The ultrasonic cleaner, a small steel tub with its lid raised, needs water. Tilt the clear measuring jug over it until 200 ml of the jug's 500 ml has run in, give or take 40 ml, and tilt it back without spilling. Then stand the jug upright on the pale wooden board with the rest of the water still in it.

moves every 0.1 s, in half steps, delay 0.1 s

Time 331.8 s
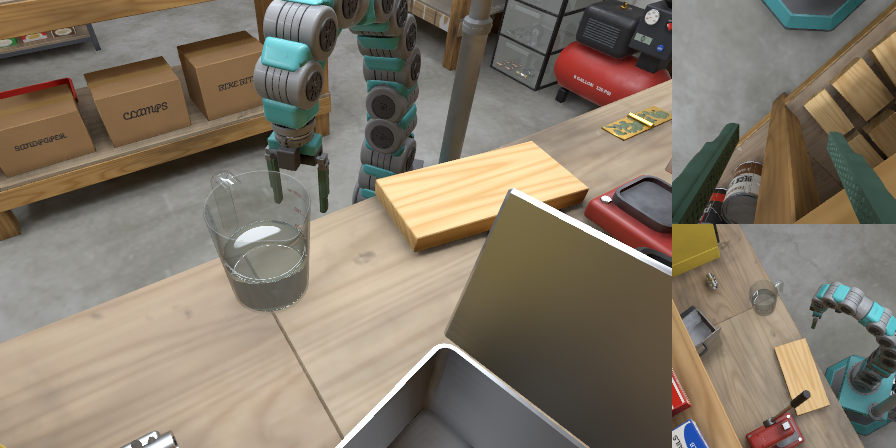C545 R481640404503600497594496465069e508567459

R502490492482542487466
R500486491480546487500
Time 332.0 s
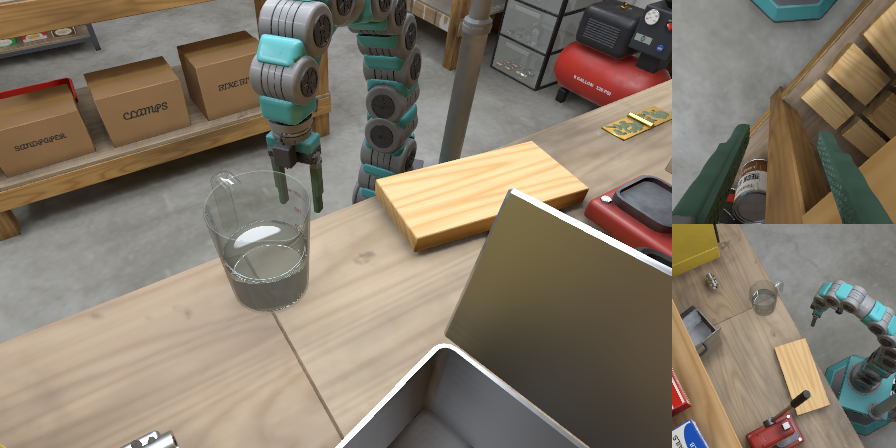C545 R481639403506599490587490452051e507567463

R501484489481546485500
R502482488482546483500
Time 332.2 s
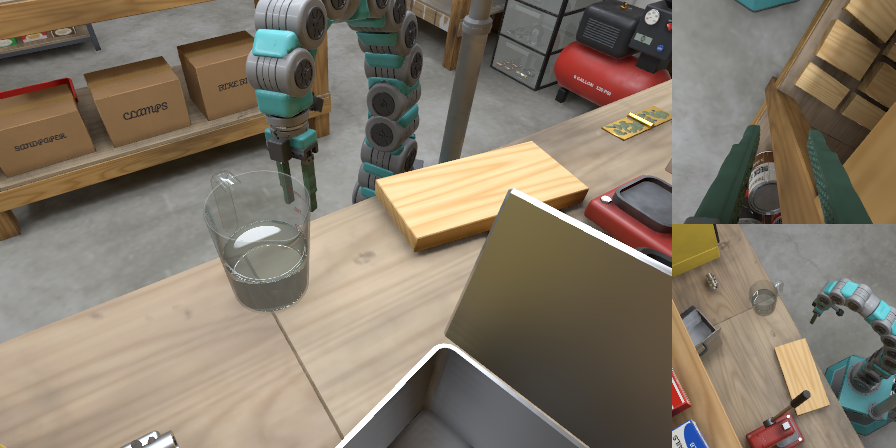C545 R481637402509598482577482438033e507567467

R502480485480546482500
R503478483480544482500
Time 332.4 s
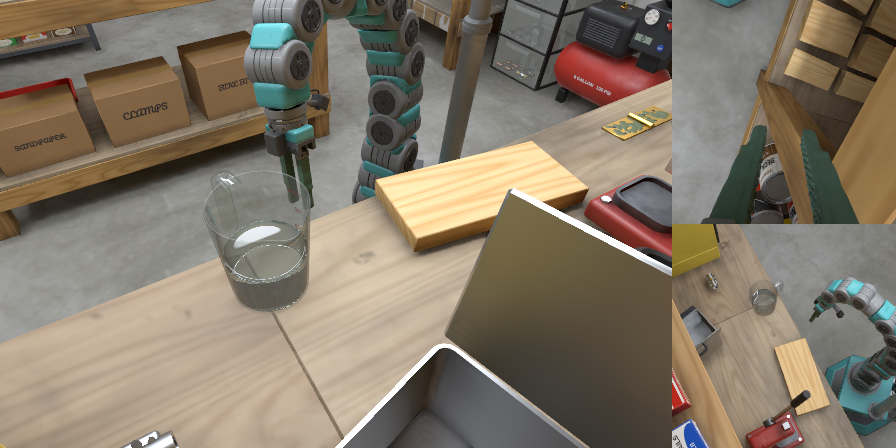C545 R482635400511596473563472428030e507567471

R504474481481544480500
R500472479479544479500
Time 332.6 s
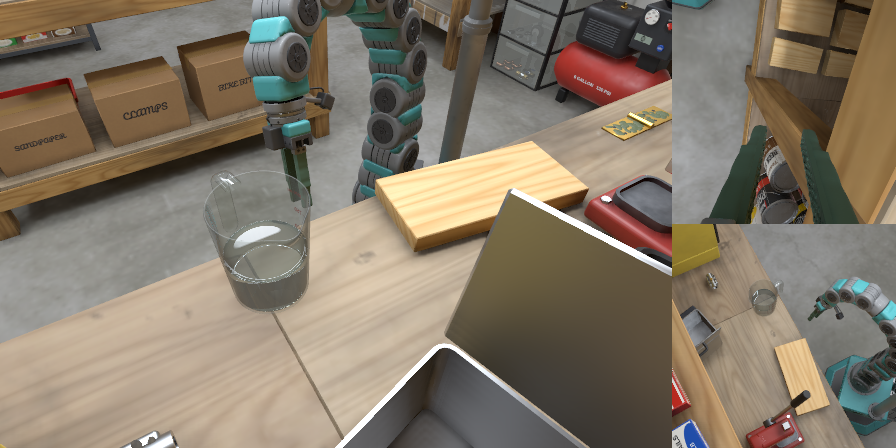C545 R482633398512593464548463420030e508568474

R502470480479544479500
R503468479479542477500
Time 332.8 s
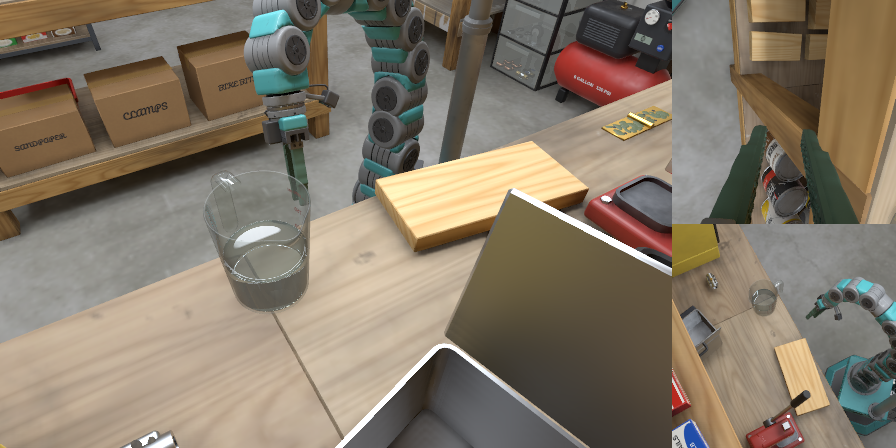C545 R482629396513588455530453417030e510568477

R502466476479542477500
R502464476479542477500
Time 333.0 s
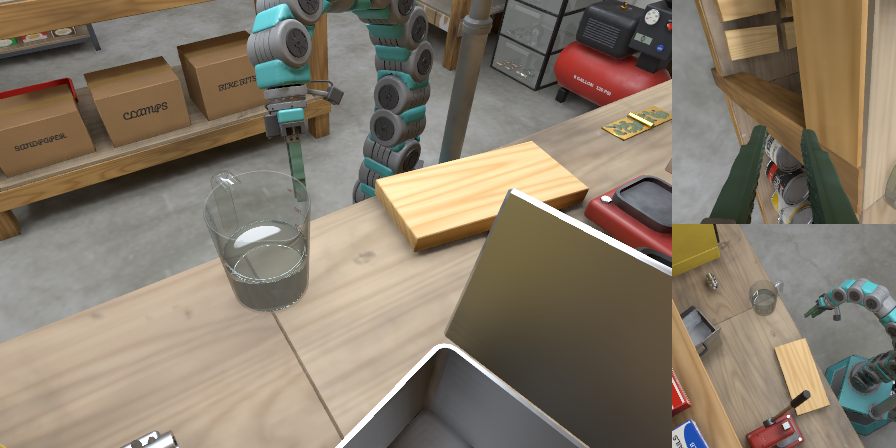C545 R483626393513583446512445418030e511568480

R501462473477540476500
R499462474476540473500
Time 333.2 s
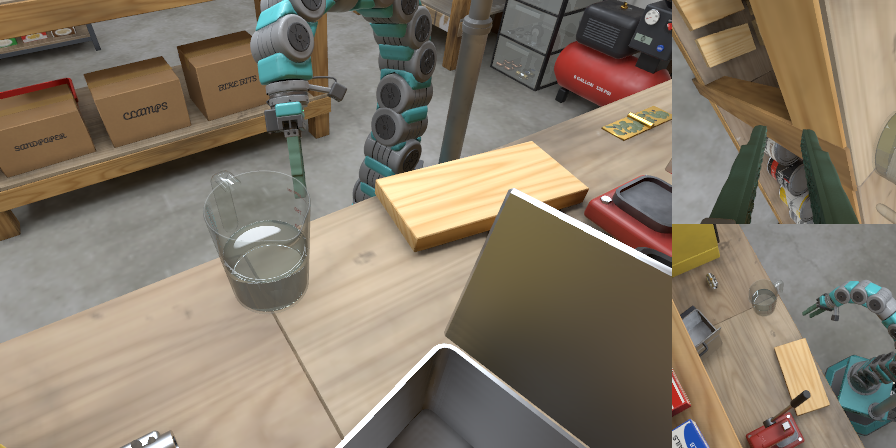C545 R483622390510577437493438422030e514569483

R498460471476538473500
R500460472476538473500
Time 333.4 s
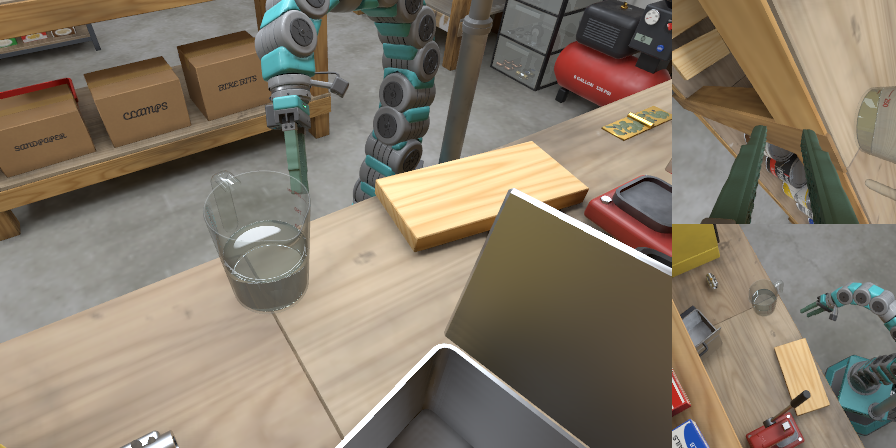C545 R483617387508570429475433430030e516570484

R495458472474538472500
R494460474473536471500
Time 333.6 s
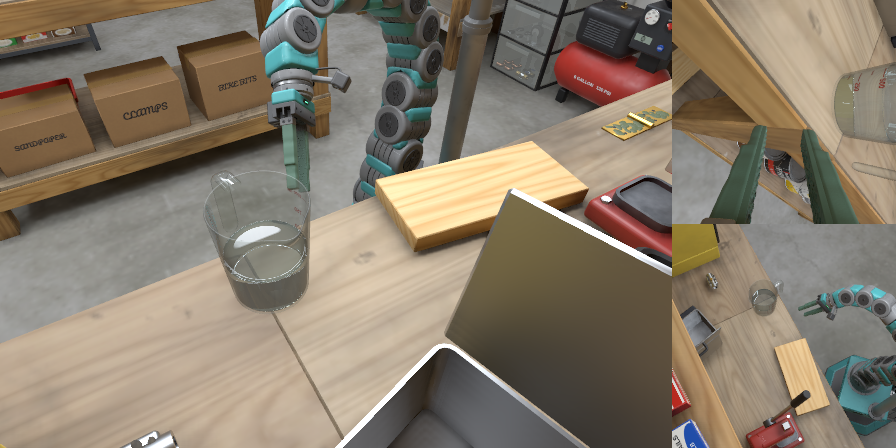C545 R483613384504563423458431441030e519570486

R491462475472536473500
R490462474472536473500e520512518
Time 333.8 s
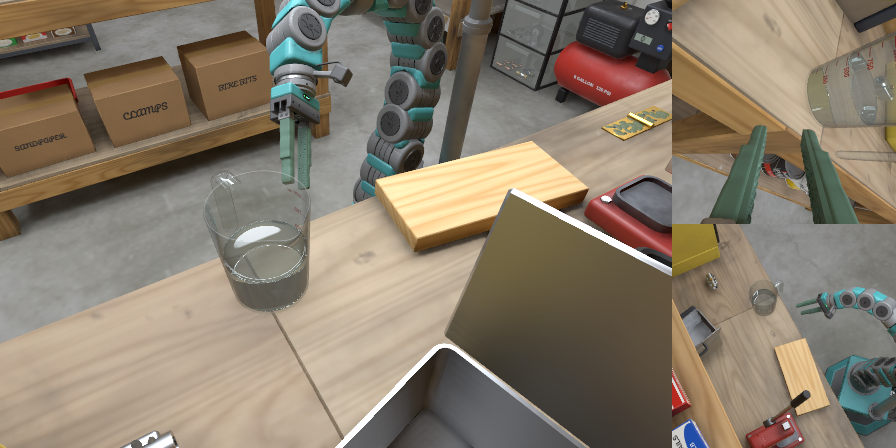C545 R482609381500554416443431456030e521571488

R487462474472536473500e518512513
R483468477472534473500
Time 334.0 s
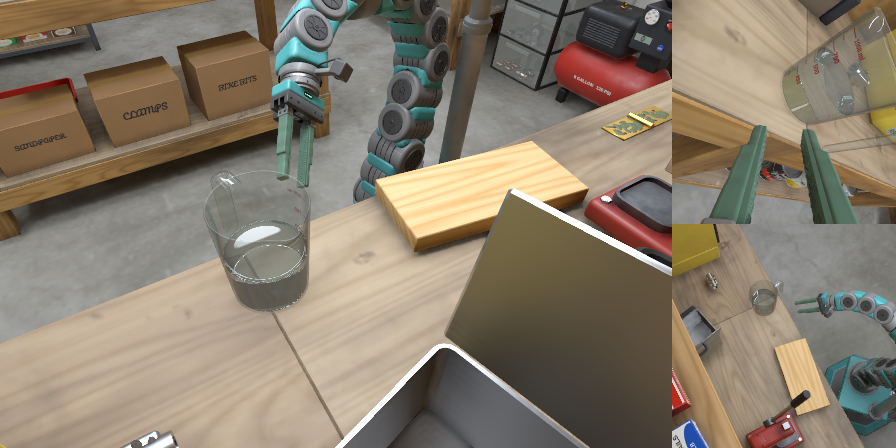C545 R481604378493546411430434472030e523573489

R479474479472534473500
R476476482471536474500
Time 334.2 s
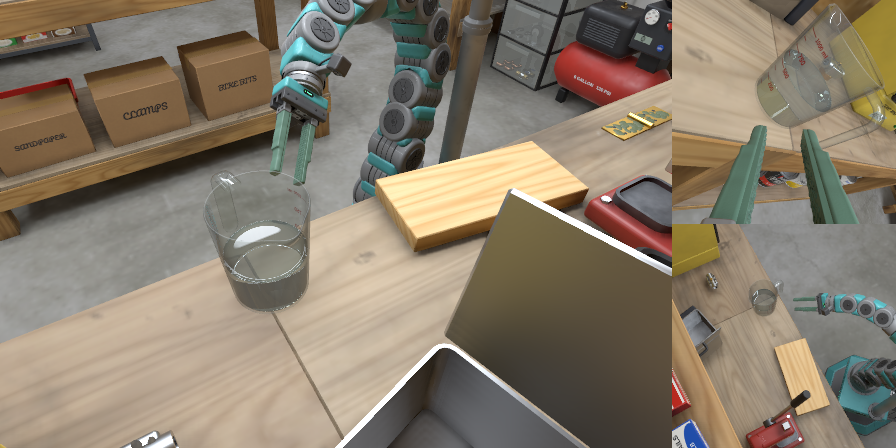C545 R479601376486537408421440488030e525574489

R473480487472538477500
R471486491472538477500
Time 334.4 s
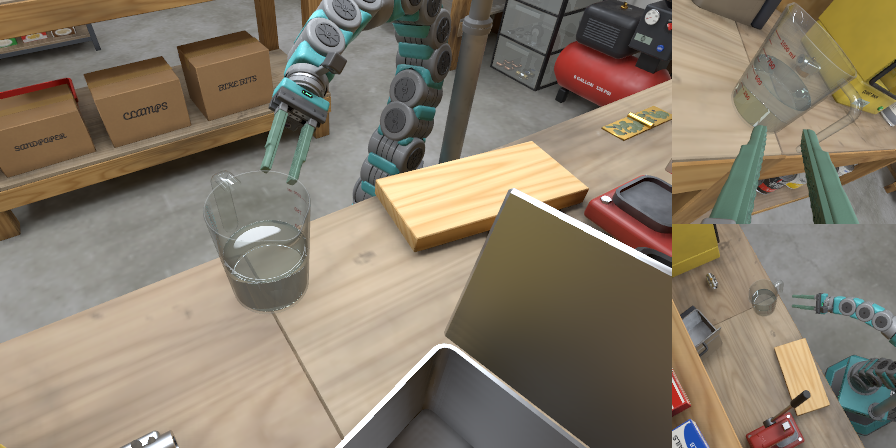C545 R476598374476529407415448506030e528575489

R467490493472540477500
R464498498472540480500
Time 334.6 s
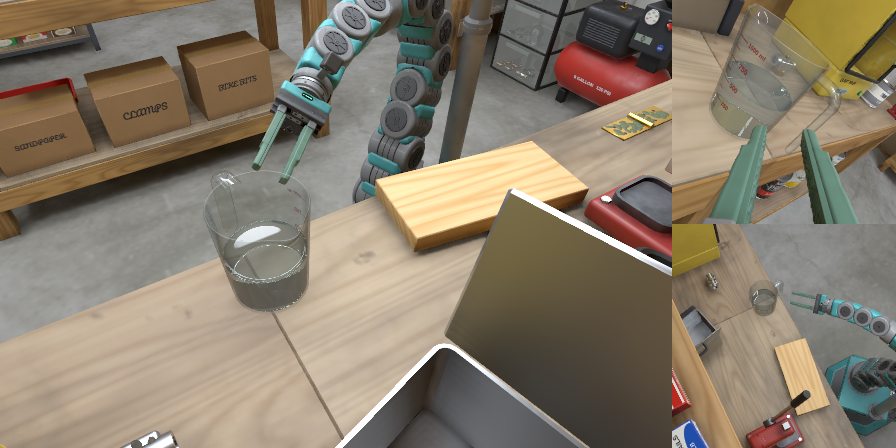C545 R473597373465521409412458524030e531576488

R467504502471542482500
R476502502472540484500e526512473
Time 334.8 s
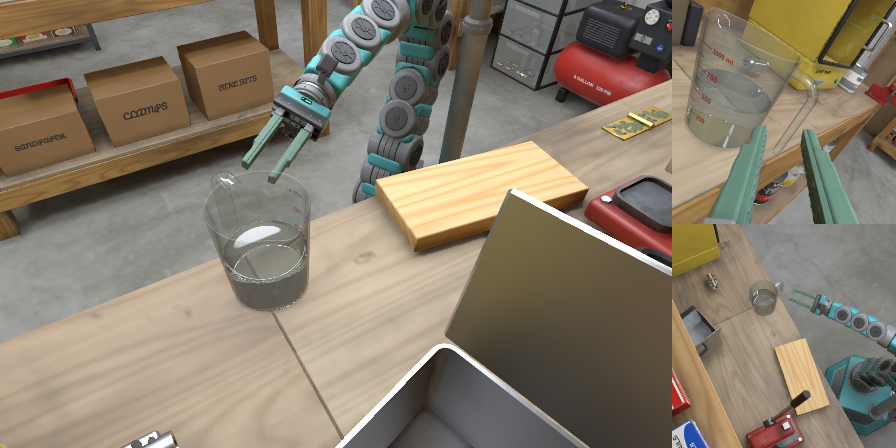C545 R469597373453515413414468541030e532578486

R492502502475536488500e527510472
R498502503476534489500e517508473
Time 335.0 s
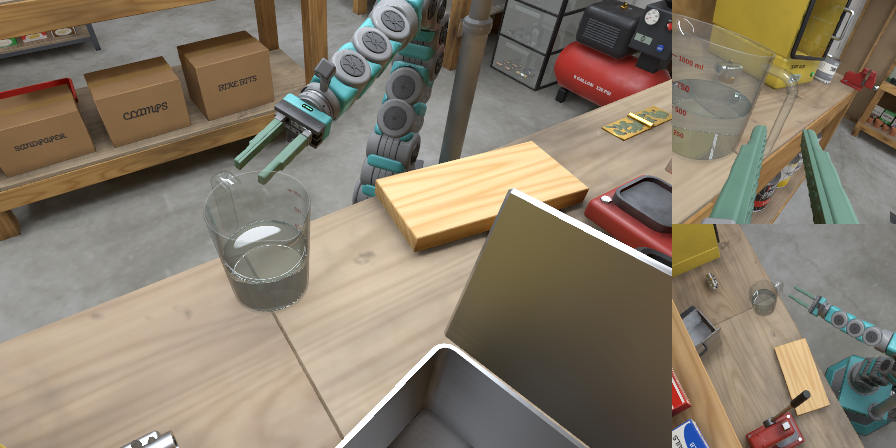C545 R467597374442509419420478556030e534579484

R512500500478530490500
R525498496480524491500
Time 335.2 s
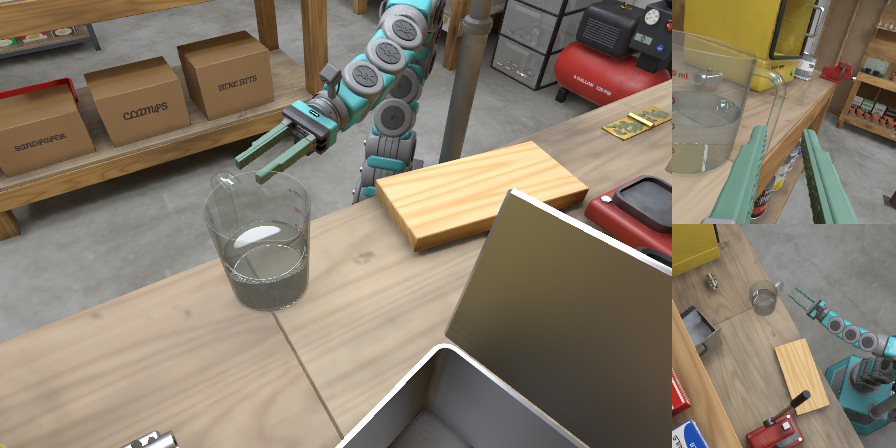C545 R467597374433505426426488566030e536580481

R531494494482518495500
R528494495486514497500
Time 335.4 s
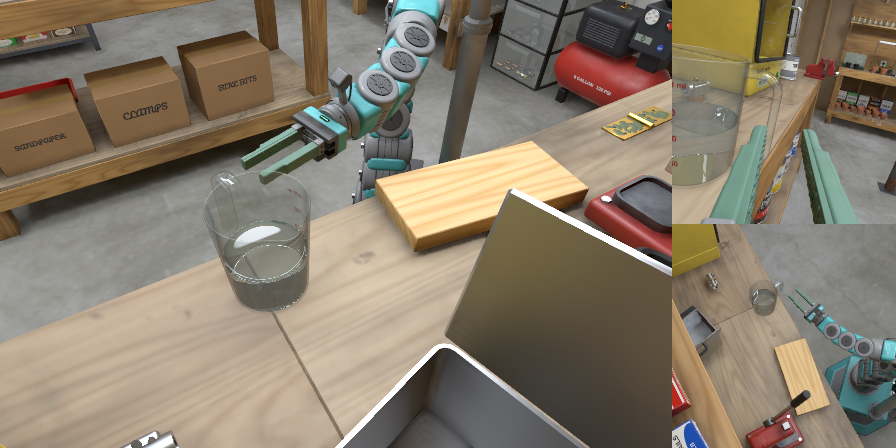C545 R470597374427503432431495573030e537580479

R518496496492508498500
hold
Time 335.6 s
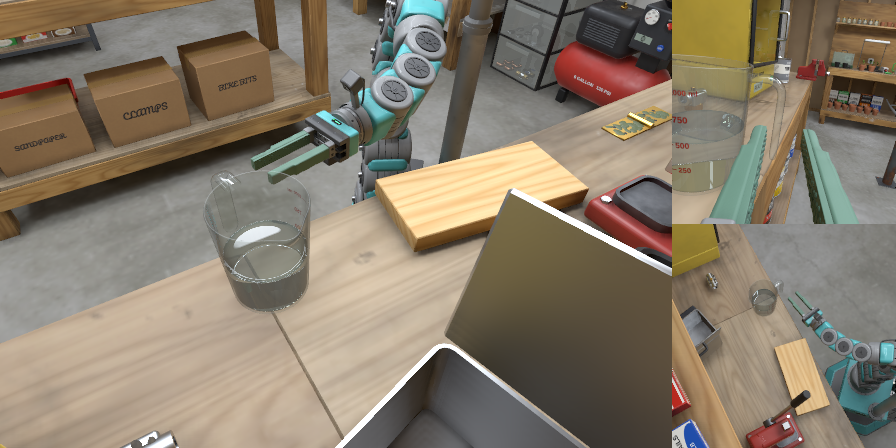C545 R473597374424501434434499576030e537580477

R501498498
hold
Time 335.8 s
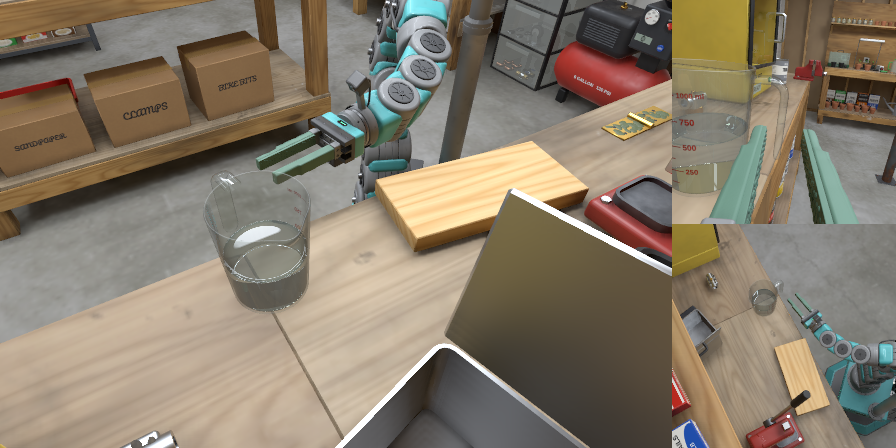C545 R473596374424500435435500576030e537580477

hold
hold
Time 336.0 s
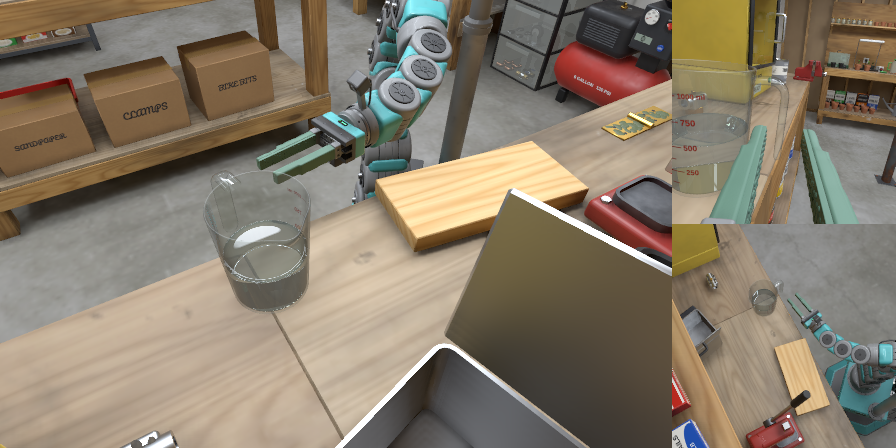C545 R474596374424500435435500576030e537580477

hold
R497500498
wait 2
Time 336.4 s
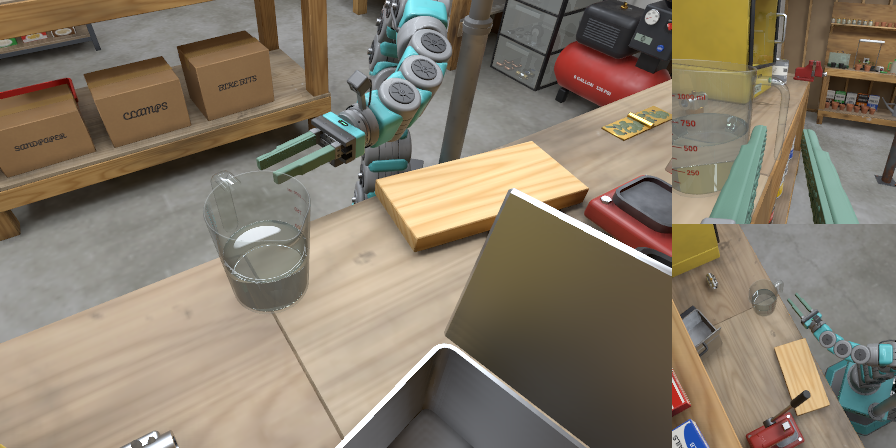C545 R474596374424500435435500576030e537580477

R487500490
R473498478
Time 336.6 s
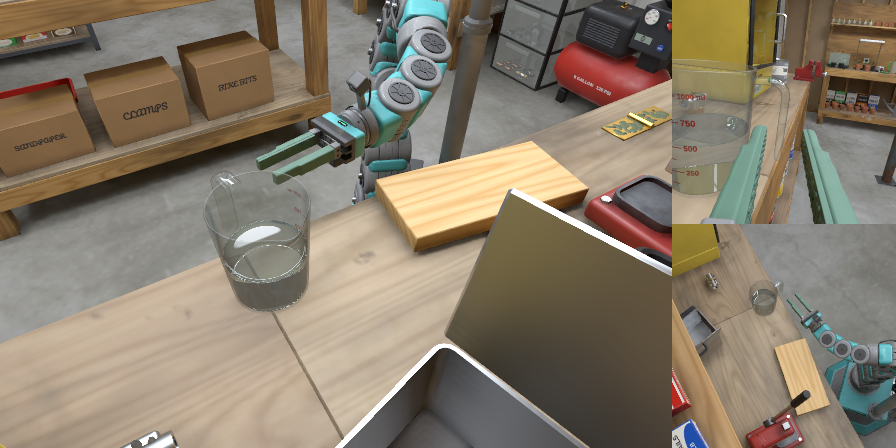C545 R473596373424500435435500576030e537580476

R462500470
R455500466
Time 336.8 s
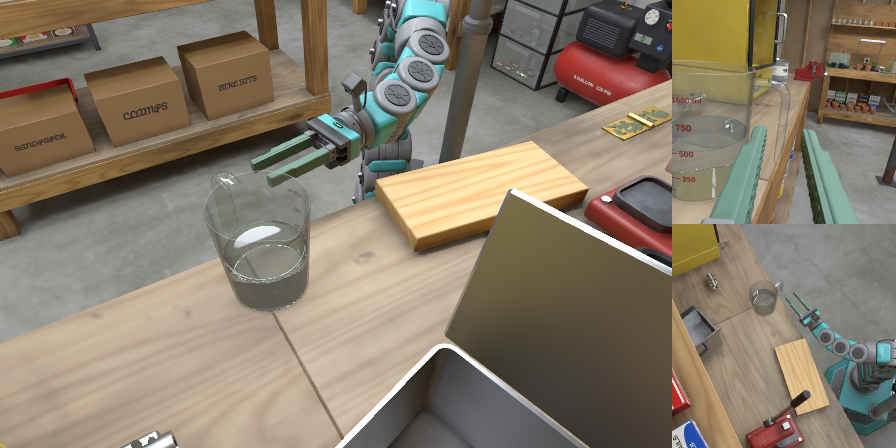C545 R470596370424500435435500576030e536579472

R452500464
R453500465
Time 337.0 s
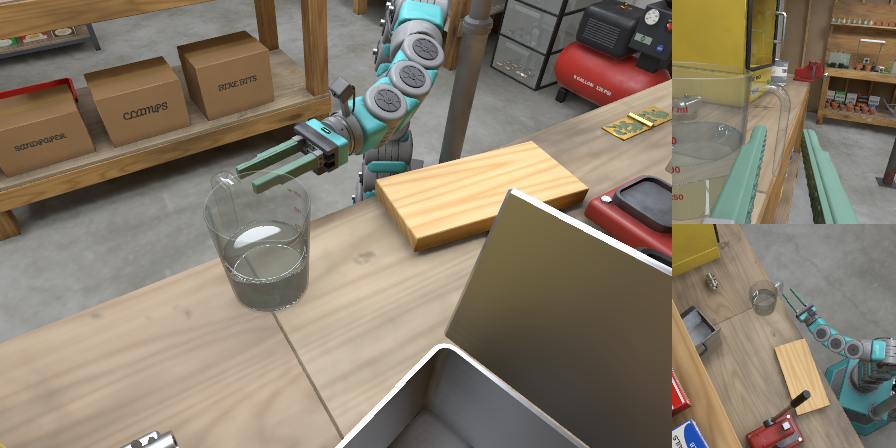C545 R465596366424500435435500576030e533579467

R457500467
R464498471
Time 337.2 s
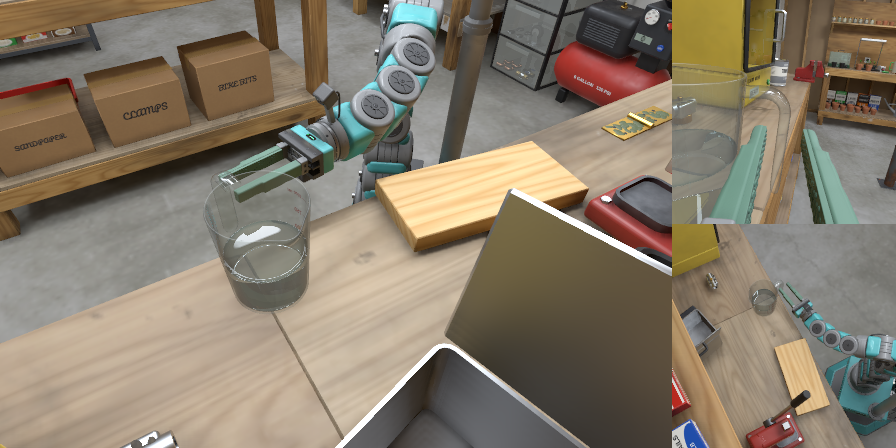C545 R460596362424501435435499576030e530578462

R472496480e485500478
R482498487e491500483
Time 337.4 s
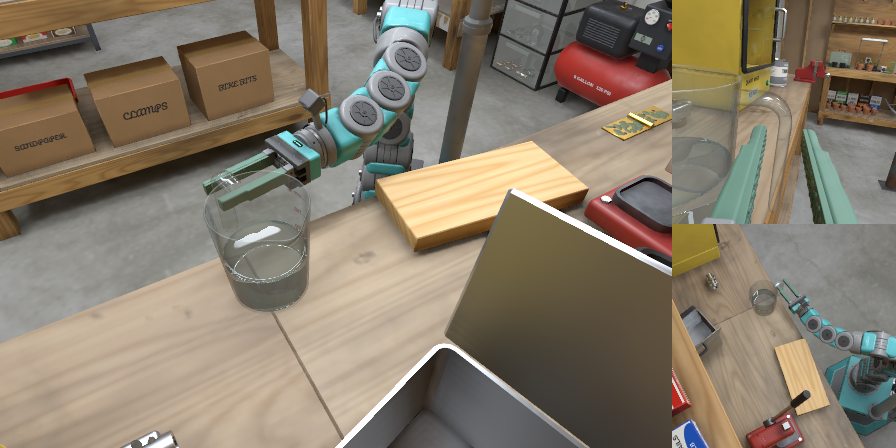C545 R456596359424501435435500576030e528578459

R490500494e493500492
R497502498e497500498
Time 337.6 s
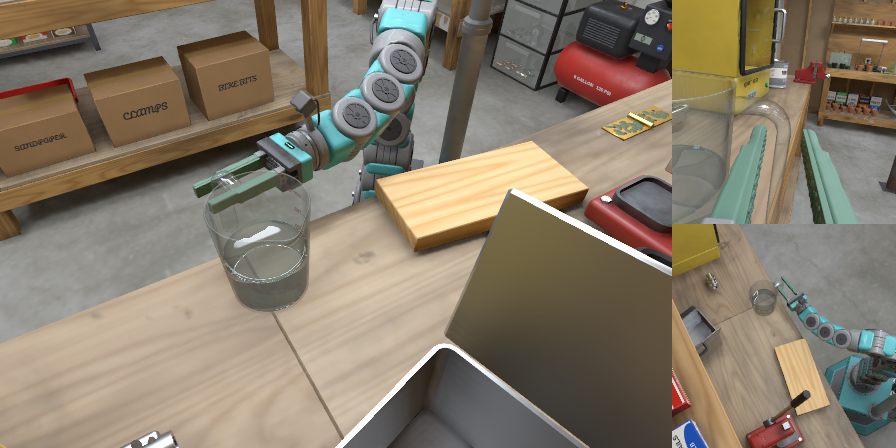C545 R454596358424500435435500576030e528578458

Re500502500
hold
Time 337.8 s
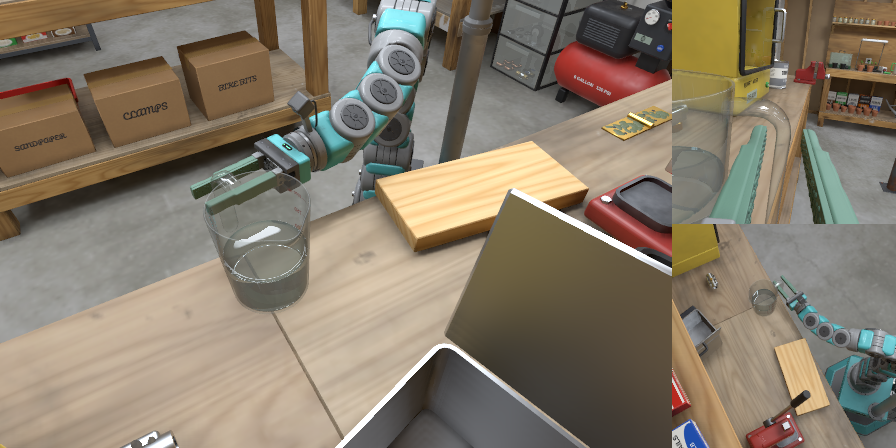C545 R454596358424500435435500576030e528578458

R499500502500500500470
hold
